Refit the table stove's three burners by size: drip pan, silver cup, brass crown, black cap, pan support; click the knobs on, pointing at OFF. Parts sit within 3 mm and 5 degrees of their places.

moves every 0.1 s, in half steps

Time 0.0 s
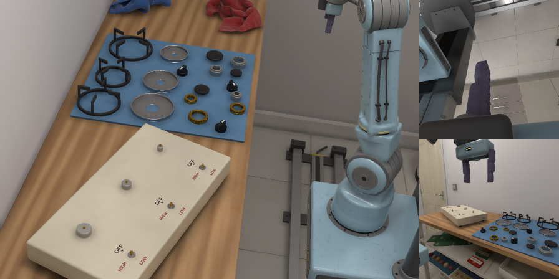C540 R604736658500600499513501599072e611672578

R500500500500500500460
R489502498500500500460
R471504493500500500460
R445512489500498500460
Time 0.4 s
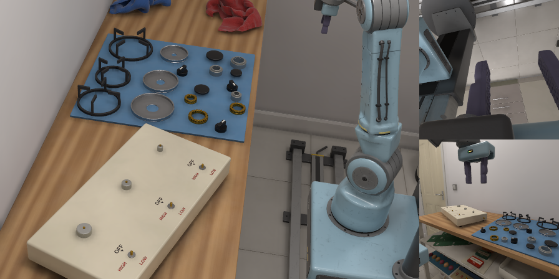C540 R600737657500600499513501599040e610672578

R422524485500494500470
R408536481500492500500
R403544481500492500500
R405548482500492500500
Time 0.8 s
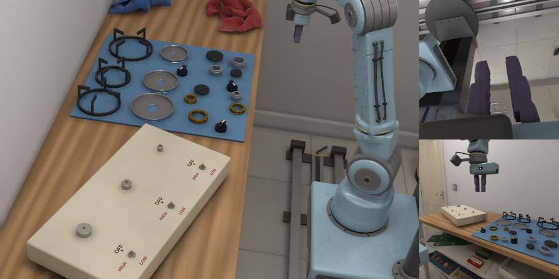C540 R580745654501600499507501600017e604673578

R408550481500492500500
R408554481502490501500
R409554482502490501500
R409556482499490502500
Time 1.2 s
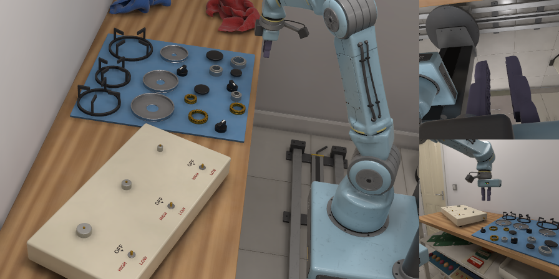C540 R560757650501600500500500600017e593677579

R411554483499490502500e437526505
R414554483502490501500
R409558480502488501500
R411556483500488500500
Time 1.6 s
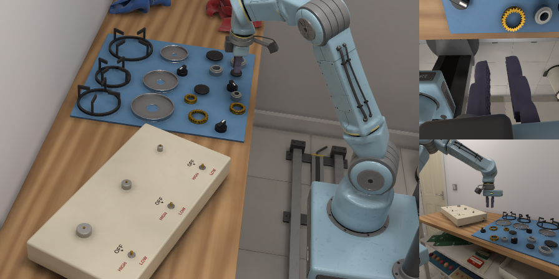C540 R541769646500600500491500600017e579683581

R413556484500490500500
R408558481500490500500
R412554482502490501500
R412552482501492503500
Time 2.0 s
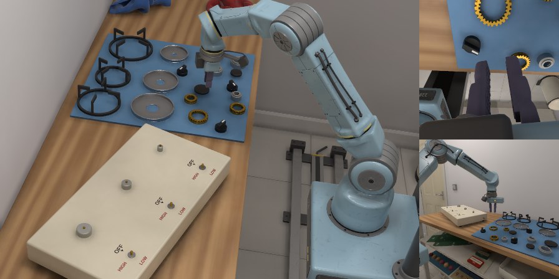C540 R521781642500600500484500599017e566693583

R408554481499492502500e438556501
R408552481500492500500
R410546481500492500500
R424534485
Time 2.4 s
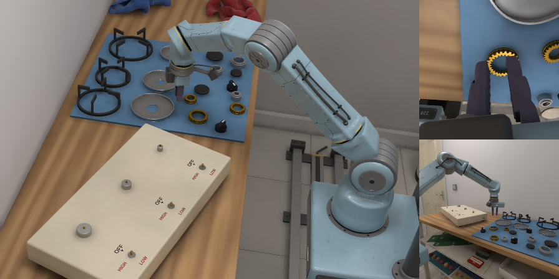C540 R501792638500600499478501598017e553705583

R443524489502498501500
R465512492
R486504496
hold
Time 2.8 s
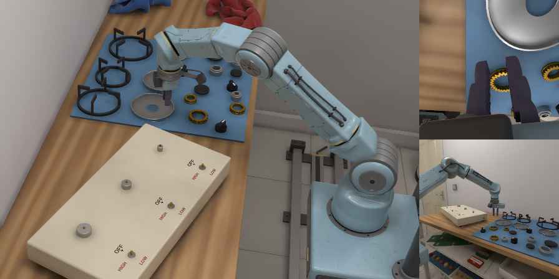C540 R495794637500600500478500597017e548711584

hold
R499502502
R493508500
R487520499
R483538496
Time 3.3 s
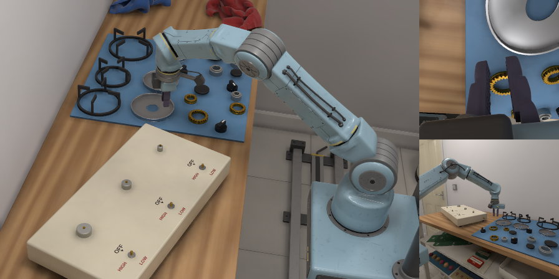C540 R494796637500600500478500597017e547713584

R482548498
R487544499
R491532499
R496518500
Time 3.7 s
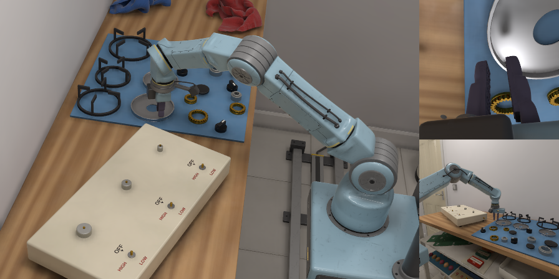C540 R491805637500600500478500597017e544718585

R498506499
hold
hold
R490508496
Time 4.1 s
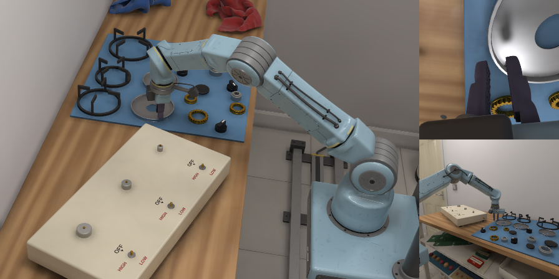C540 R490806636500600500478500597017e543719585

R484516492
R487524491
R495522497500500500492
R498512506
